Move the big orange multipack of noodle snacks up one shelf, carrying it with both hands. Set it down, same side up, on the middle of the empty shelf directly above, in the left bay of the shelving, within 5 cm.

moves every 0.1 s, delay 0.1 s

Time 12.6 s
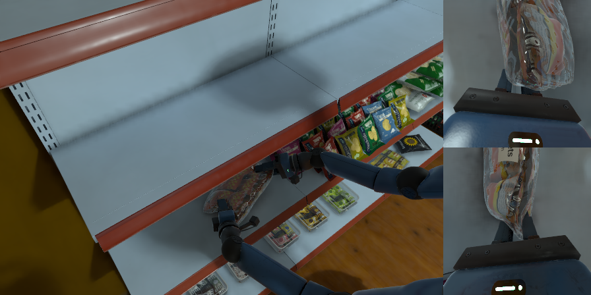C547 R533747446408539504461408500023e641694393 L499746410483538591506592462022e572711309

hold
hold
L501499501
hold
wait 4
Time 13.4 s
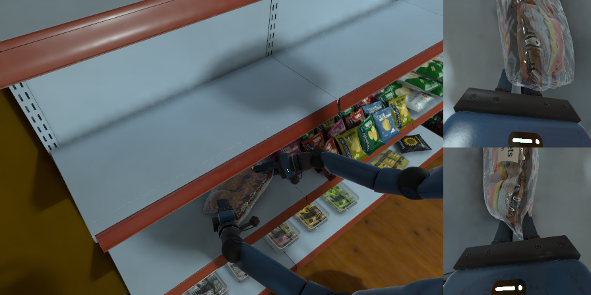C547 R533747446408539504461408500024e642694393 L499747410484538591506592462022e572711309

hold
hold
hold
hold
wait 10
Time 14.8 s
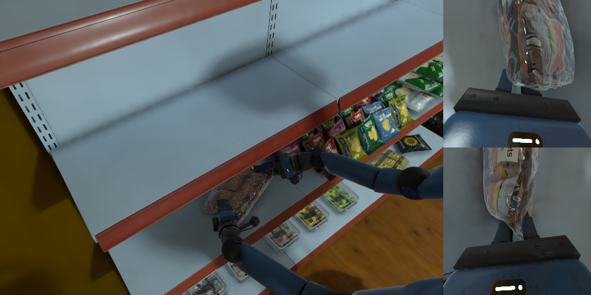C547 R533747446408539504461408500024e642694393 L499747410484538591506592462021e572711309

hold
hold
hold
hold
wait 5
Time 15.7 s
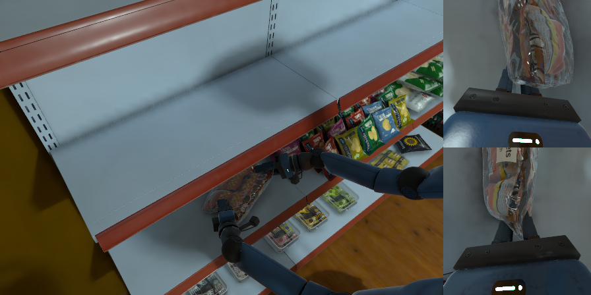C547 R533747446408539504461408500024e642694393 L499747410484538591506593462021e572711309

hold
R498491495498500501500 L503492501
R498484492498500502500 L505486500501500499500
R500479491 L506481498
R502477491499499502500 L507478497
